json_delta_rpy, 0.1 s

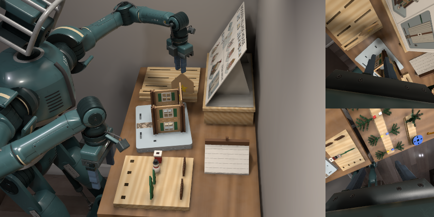R 423 -322 328, 0 0 -100, 0 -100 0, 84. L 427 401 220, 0 1 -100, 84 -55 -1, 24. Base. Camera 902 -1099 1202, -28 75 -60, 95 31 -6

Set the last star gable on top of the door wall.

{"left": {"position": {"x": -1.6, "y": 7.4, "z": -2.4}, "rotation": {"roll": 0.2, "pitch": -0.4, "yaw": -4.0}}}
